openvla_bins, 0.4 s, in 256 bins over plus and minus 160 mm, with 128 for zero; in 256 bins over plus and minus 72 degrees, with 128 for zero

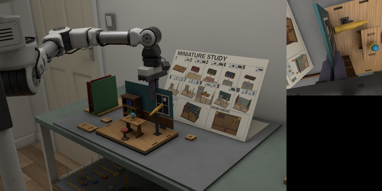R 42 2 1173, 7 94 33, -70 29 -65, 4. Base. Camera 543, -7 -94 -33

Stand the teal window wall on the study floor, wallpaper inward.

128 134 130 128 128 128 0 128 128 128
